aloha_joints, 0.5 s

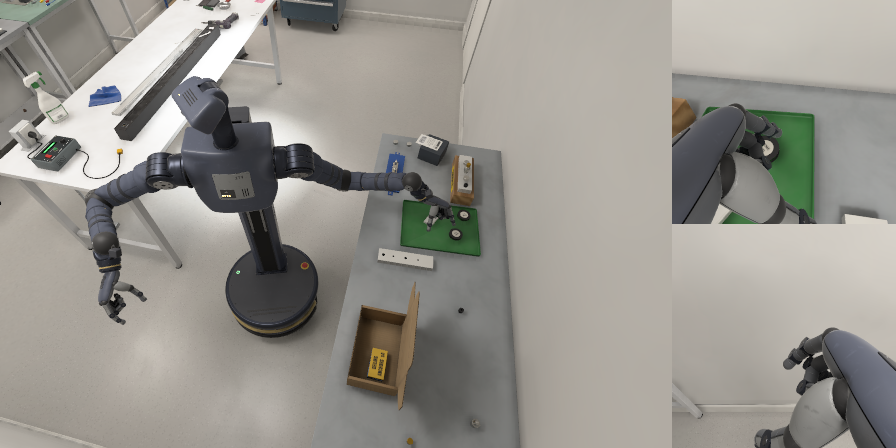R joints -18 61 21 134 47 -61 81, 469 -331 1052, 37 53 -77, 82 -57 0, 47, tips 15 4 124, 15 89 126, 6 43 75, -10 40 66, -21 39 60. L joints -27 30 75 102 33 -70 56, 206 762 978, 55 8 -83, 15 -99 0, 63, tips 15 7 125, 15 -100 125, 6 -44 74, -10 -40 66, -22 -39 60. Torso joints 749. Base. Camera 986 249 2126, -59 7 -81, 11 99 1
[-0.476, 0.517, 1.316, 1.783, 0.570, -1.217, 0.970, 0.66, 0.015, 0.007, 0.125, 0.015, -0.100, 0.125, 0.006, -0.044, 0.074, -0.010, -0.040, 0.066, -0.022, -0.039, 0.060, -0.309, 1.059, 0.361, 2.333, 0.824, -1.073, 1.415, 0.49, 0.015, 0.004, 0.124, 0.015, 0.089, 0.126, 0.006, 0.043, 0.075, -0.010, 0.040, 0.066, -0.021, 0.039, 0.060, 0.749, 0.000, 0.000, 0.000]

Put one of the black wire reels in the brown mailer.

[-0.461, 0.629, 1.389, 1.425, 0.588, -1.057, 0.855, 0.66, 0.015, 0.006, 0.125, 0.015, -0.100, 0.126, 0.006, -0.044, 0.074, -0.010, -0.040, 0.066, -0.022, -0.039, 0.060, -0.307, 1.060, 0.359, 2.332, 0.824, -1.073, 1.416, 0.49, 0.015, 0.004, 0.124, 0.015, 0.089, 0.126, 0.006, 0.043, 0.075, -0.010, 0.041, 0.066, -0.021, 0.039, 0.060, 0.749, 0.000, 0.000, 0.000]
